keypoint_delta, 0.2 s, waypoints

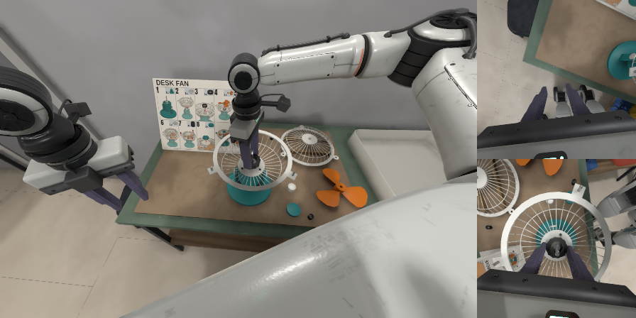R 41 400 325, 11 99 -5, -40 0 -92, 54. L -259 359 164, 0 100 0, 91 0 43, 49. Base. Head -21 51. Camera 580, 0 78 63, 100 0 0

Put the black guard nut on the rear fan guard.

R501504500495501491503501509 L500500500 B500500500
